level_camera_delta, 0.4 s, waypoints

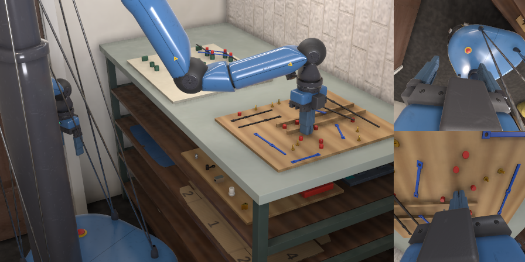R 279 702 1337, 0 100 0, -81 0 -59, 2. L -486 928 1685, 0 100 0, 79 0 -62, 94. Base. Camera 1508, -2 46 89, 100 4 0

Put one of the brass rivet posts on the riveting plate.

R500495500500500500498 L500500500 B500500500
